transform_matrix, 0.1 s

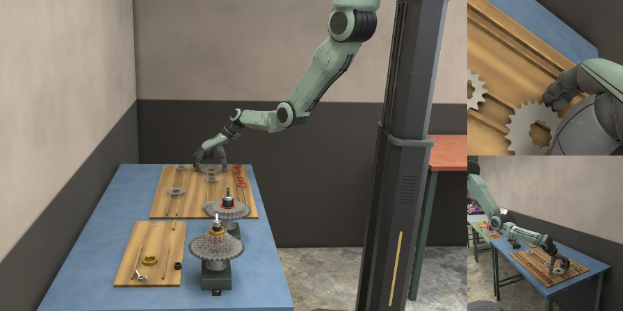R 575 -402 27, 1 2 -100, 100 9 1, 103, tips 20 -5 149, 31 117 150, 8 117 149, -13 49 79. Base. Camera 298 1452 678, 9 -95 -30, -99 -10 2
matrix: -0.093 0.996 0.009 0.575 0.996 0.093 0.015 -0.402 0.015 0.011 -1.000 0.027; gripper: 0.103; thumb: 0.020 -0.005 0.149; index: 0.031 0.117 0.150; middle: 0.008 0.117 0.149; ring: -0.013 0.049 0.079
base: 0.000 0.000 0.000

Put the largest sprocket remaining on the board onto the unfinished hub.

matrix: -0.093 0.996 0.007 0.575 0.996 0.093 0.016 -0.402 0.016 0.008 -1.000 0.027; gripper: 0.089; thumb: 0.020 0.003 0.149; index: 0.031 0.108 0.150; middle: 0.008 0.108 0.149
